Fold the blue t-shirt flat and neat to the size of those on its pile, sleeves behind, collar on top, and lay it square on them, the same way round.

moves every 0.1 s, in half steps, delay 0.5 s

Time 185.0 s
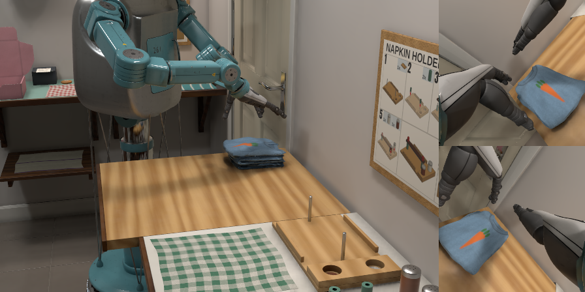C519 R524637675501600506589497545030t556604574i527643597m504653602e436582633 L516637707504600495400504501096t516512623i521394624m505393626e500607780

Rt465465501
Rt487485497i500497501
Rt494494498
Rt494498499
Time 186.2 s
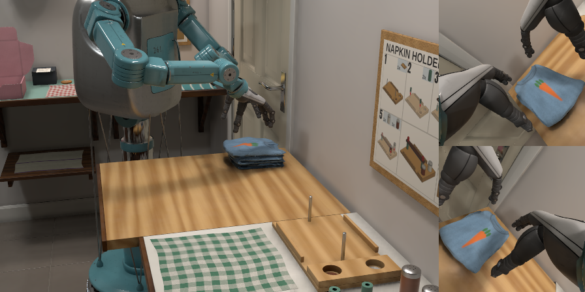C519 R521637674502600506589496545096t515488623i521605624m505607625e432582632 L514637706504600495400504501096t515512623i521394624m505393626e501606779

R450512489502500496500 L449512488501500497500e499470465
R450512489502500496500 L450512489500500496500e500466462
R450516489502500496500 L450514489500500496500e492470462
R450518489503500498500 L452518488500500496500e485478462
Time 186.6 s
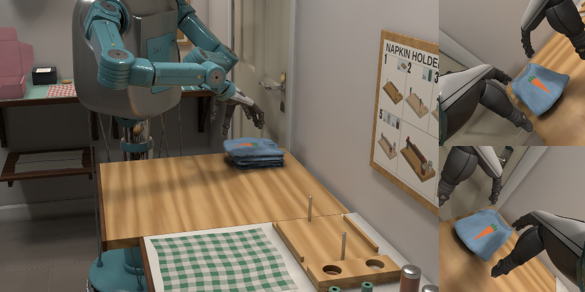C519 R512638672504600507589493545096t515488623i521605624m505607625e422581628 L504638704507600494400507501096t515512623i521394624m505393626e500603774

R452522488502500496500 L452520488500500496500e476486463
R450528489504500495500 L452526488501498494500e468496466
R456532490503500493500 L457532489501500494500e462512474
R464538492503500493500 L464538492500500493500e459528488
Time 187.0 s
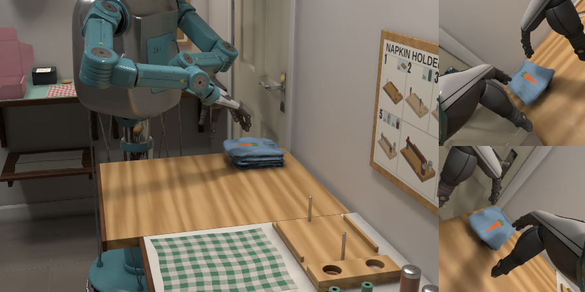C519 R501641670507599509589490545096t515488623i521605624m505607625e411579626 L494641701510599494401510501096t515512623i521394624m505393626e499597767

R480542494502500496500 L478542495e462536500
R493542497 L492542498e472536511
R500542500 L500540500e476534515
R501540502 L501540502e485522510
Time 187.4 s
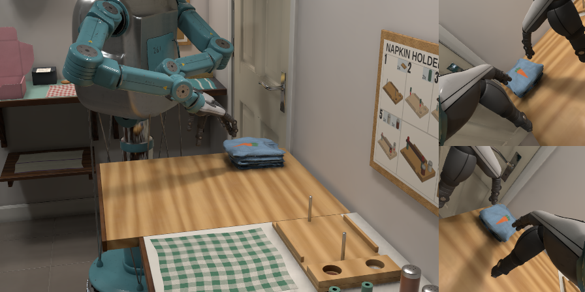C519 R491646668511599511588486544096t515488623i521605624m505607625e402577625 L484646699515599495401515500096t515512623i521394624m505393626e493596760

R500536500 L498538501e493506500
R500534500 L499534498e497494492
R500524500 L502522499e500492493
hold
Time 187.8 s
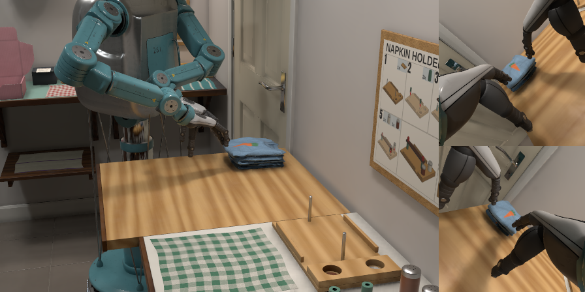C519 R487654667513598512588483544096t515488623i521605624m505607625e401579626 L480654698517598495401517500096t515512623i521394624m505393626e486603761

hold
hold
L500500500
hold
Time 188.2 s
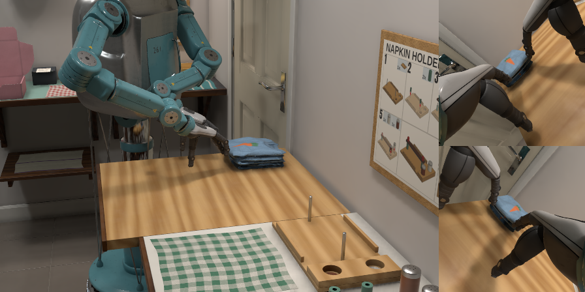C519 R487662667513598512588483544096t515488623i521605624m505607625e403582627 L480662698517598495402517500096t515512623i521394624m505393626e485603760

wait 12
R503500501 L503500501
R506500501 L506500501e500508507
R510500501 L508500502e499512510
R511500502 L508500502e499510510
R511498502 L508500502e501508509
R511498502 L511500502e502508511
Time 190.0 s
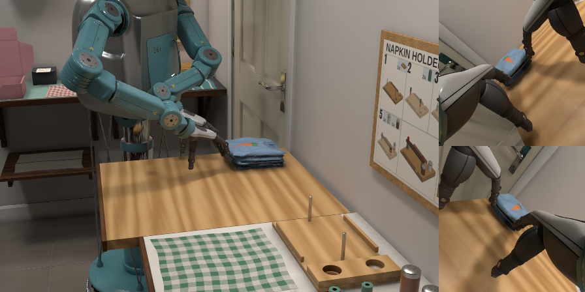C519 R487663667513598512588483544096t515488623i521605624m505607625e403583627 L480663698517598495401517500096t515512623i521394624m505393626e485603760

R511500502 L511500502e502510511
R511500502 L511500502e502508511
R511500502 L511500502e501508509
R511498502 L511498502e501508509
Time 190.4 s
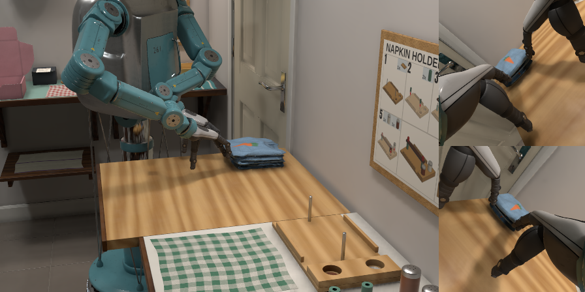C519 R489663667513598512588483544096t515488623i521605624m505607625e405583627 L482662698517598495401517500096t515512623i521394624m505393626e485605762

R508500502 L508500502e498510508
R507500500 L507500500e497508507
hold
hold
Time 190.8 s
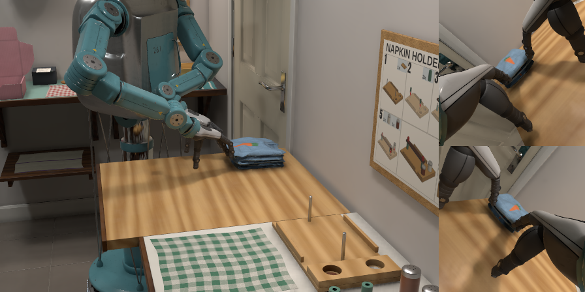C519 R492662668513598512588483544096t515488623i521605624m505607625e407584628 L484662699517598495401517500096t515512623i521394624m505393626e486607765

L501500502
hold
hold
hold
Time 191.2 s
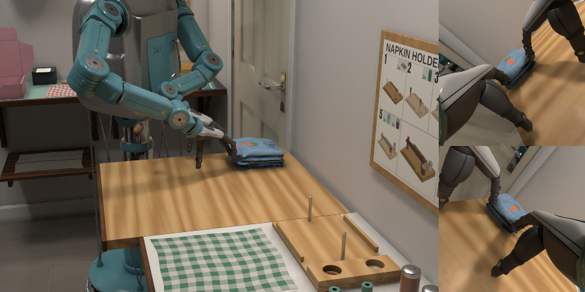C519 R493662668513598512588483544096t515488623i521605624m505607625e408585628 L486662699517598495401517500096t515512623i521394624m505393626e486608766

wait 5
R501500502
hold
hold
R500500500
hold
hold
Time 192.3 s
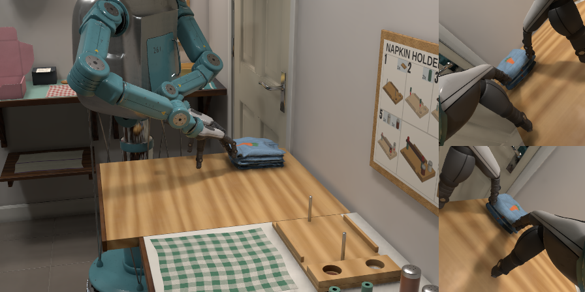C519 R493662668513598512588483544096t515488623i521605624m505607625e408585628 L486662699517598495401517500096t515512623i521394624m505393626e486608766

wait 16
Le508486490
Le516476485
R497500499 L497500499
R494500499 L492500498
R489500498 L489500498
R486500497 L489500498
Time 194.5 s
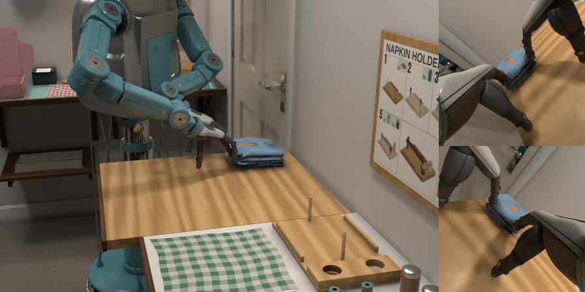C519 R493662668513598512588483544096t515488623i521605624m505607625e408585628 L486662699517598495401517500096t515512623i521394624m505393626e486607766

R488500496 L489500498
R489500498 L489500498
R489500498 L489500498
R489500498 L489500498
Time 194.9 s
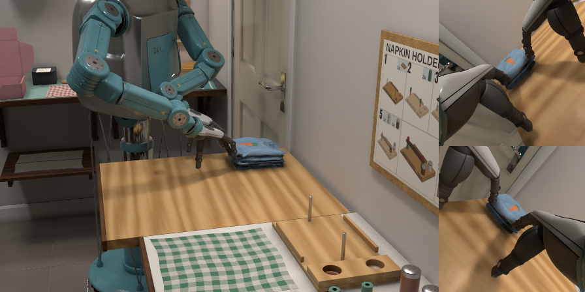C519 R492662668513598512588483544096t515488623i521605624m505607625e407584628 L485662699517598494401517500096t515512623i521394624m505393626e487606764

R492498498 L491498497e496492491
R493494500 L492494498e502488489
R494486499 L494486499e503492493
R493476497 L494476499e498504501
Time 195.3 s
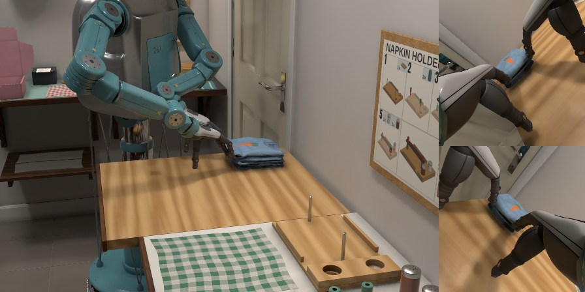C519 R490662667513598512588483544096t515488623i521605624m505607625e405583627 L482662699517598495401517500096t515512623i521394624m505393626e485606763

R494466499 L496466498e499502503
R496464500 L496464500e507490496
R497466499 L497466499e514478489
R500470500 L499470498e515474486
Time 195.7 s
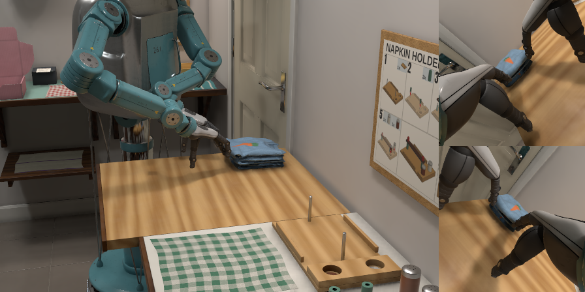C519 R488661667513598512588483544096t515488623i521605624m505607625e403582627 L481661698517598495401517500096t515512623i521394624m505393626e485605761

R500480500 L499480498e511480491
hold
R500498500
hold
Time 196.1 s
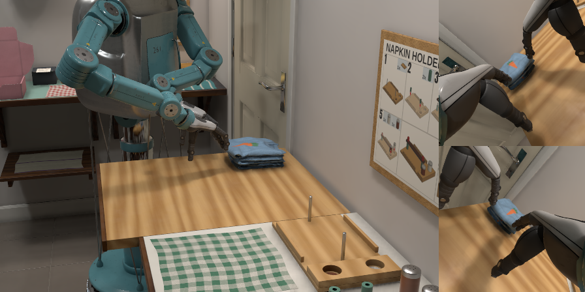C519 R487654667513598512588483544096t515488623i521605624m505607625e401578626 L480654698517598494401517500096t515512623i521394624m505393626e487603761

L500500500
hold
hold
hold
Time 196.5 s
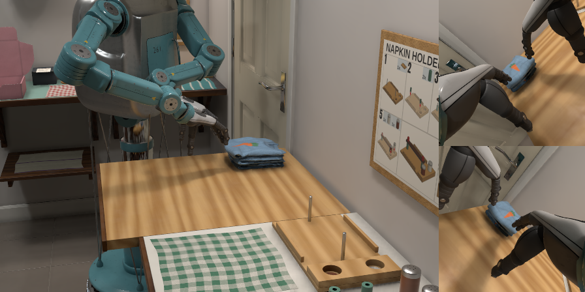C519 R487651667513598512588483544096t515488623i521605624m505607625e400577625 L480651698517598494401517500096t515512623i521394624m505393626e488600760

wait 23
R502490499 L503488501e512486497
R502478496499502503500 L504476502499502503500e525470494
R504466495498502504500 L505466504499504506500e532460494
R506460494496502505500 L506462506499504506500e533458496
R506458494497502507500 L506458506500504507500e531458497
R506456494499502506500 L508454505500504507500e531458499
R507452493497502507500 L509452506500504507500e530458502
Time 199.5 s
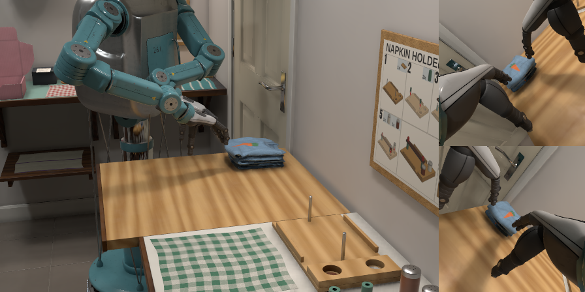C519 R487650666513598512588483544096t515488623i521605624m505607625e400576625 L480649698517598494401517501096t515512623i521394624m505393626e490597759

R507450493497502507500 L509450506500504507500e529460505
R507448493497502507500 L509450506500506507500e528462506
R507448493497502507500 L509450506500506507500e526464507
R506450494497502507500 L508450505500504507500e523466506
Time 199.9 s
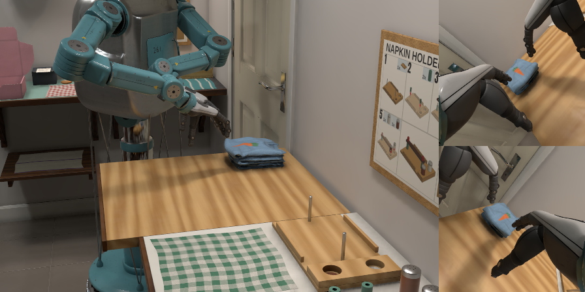C519 R488641665509599510589488543096t515488623i521605624m505607625e400573624 L481641699512599493401512504096t515512623i521394624m505393626e497588758

R506454494497502507500 L508452505500504507500e522468508
R506458494497502507500 L506456506499504506500e517472508
R507460496499502506500 L506460506499504506500e517464508
R507464496498502504500 L505466504500502504500e516462506
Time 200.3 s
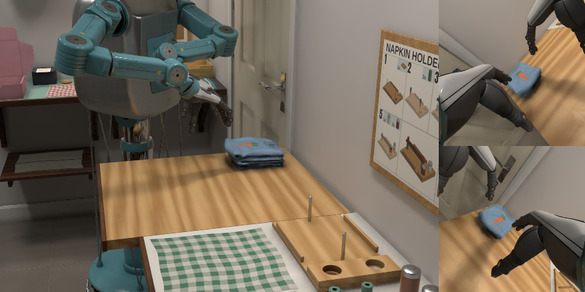C519 R489630663505600508591493542096t515488623i521605624m505607625e400570624 L482631700507599492401507507096t515512623i521394624m505393626e503580760

R504472495498502504500 L506472501500502504500e512468504
R501484497 L503484501e507482503
hold
R500500500
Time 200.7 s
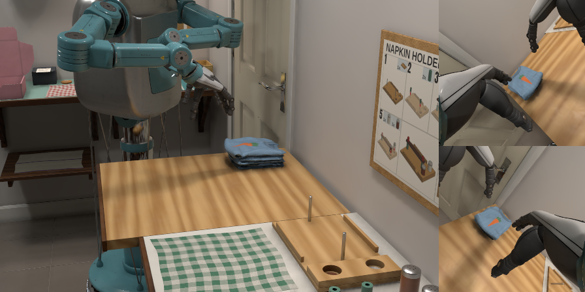C519 R491621662500600506591498540096t515488623i521605624m505607625e402567623 L484621701502600491401503510096t515512623i521394624m505393626e507573762

hold
hold
hold
hold
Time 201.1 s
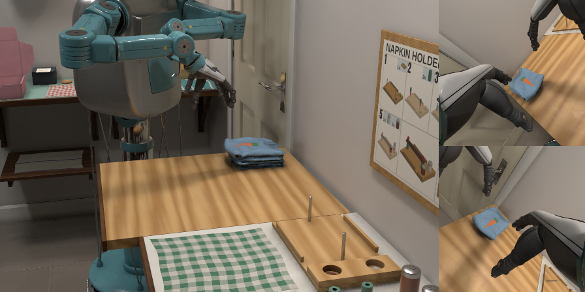C519 R491616661498600505592500539096t515488623i521605624m505607625e403566623 L484616702499600491401500512096t515512623i521394624m505393626e509569762

hold
hold
hold
hold
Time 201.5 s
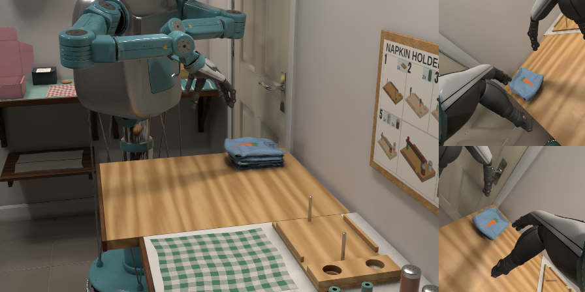C519 R491616661498600505592500539096t515488623i521605624m505607625e403566623 L484616702499600491401500512096t515512623i521394624m505393626e509569762

hold
hold
hold
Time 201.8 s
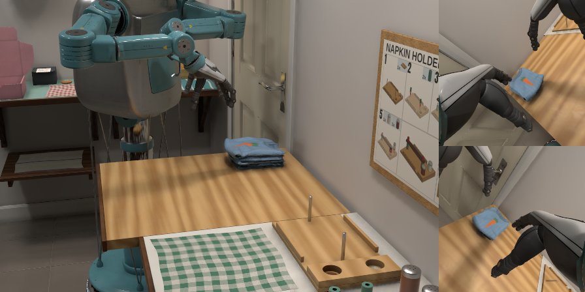C519 R491616661498600505592500539096t515488623i521605624m505607625e403566623 L484616702499600491401500512096t515512623i521394624m505393626e509569762

hold
hold
hold
hold
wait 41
done
